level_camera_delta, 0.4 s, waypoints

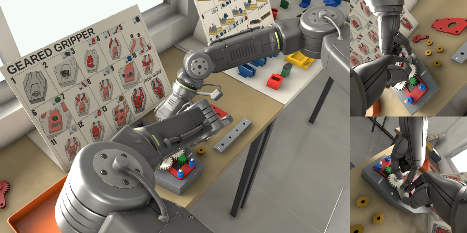R -1 640 550, 0 100 0, -74 0 -68, 3, tips 13 28 104, 13 50 105, 5 38 53, -8 36 47, -18 35 43. L 26 635 479, 10 99 -12, 60 -15 -79, 0, tips 27 -65 79, 24 -93 102, 4 -33 53, -8 -32 49, -19 -32 46. Base. Camera 701, 1 72 69, 100 -1 0

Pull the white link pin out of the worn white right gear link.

R500494500500500500497t502522491i504478490r500500500l501499501 L500504499498501499500t501499500i500503501m500500500r500500500l500500501 B500500500
